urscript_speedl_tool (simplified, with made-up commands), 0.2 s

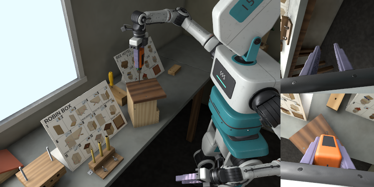R -13 636 1109, -1 100 1, 46 0 89, 42. L 188 994 611, -73 62 30, 68 72 17, 40. Base. Camera 985, -1 61 79, 100 1 0

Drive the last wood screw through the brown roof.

right: speedl(in_tool([0.003, 0.003, 0.005, 0.00, 0.00, 0.00]), a=5)
right: rq_move(191)
left: speedl(in_tool([0.000, 0.000, 0.000, 0.00, 0.00, 0.00]), a=5)
left: rq_move(176)
set_base([0.000, 0.000, 0.00])
